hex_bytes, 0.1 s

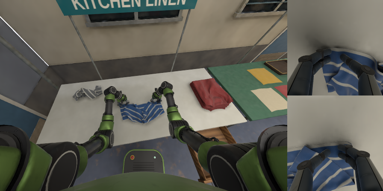R 124 823 496, 3 100 1, 99 -3 17, 18, tips 0 -20 146, 12 15 147, -12 14 147. L -197 823 463, -3 100 0, 99 3 16, 21, tips 0 21 144, 12 -17 146, -12 -17 146. Base. Head 0 55. Camera 1621, 0 82 57, 100 0 0

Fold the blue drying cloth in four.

800800800800800800F1D80080F8008007ED8018007EE800800800800800800800E1F8007EE80580080E80080080E800800800800800800
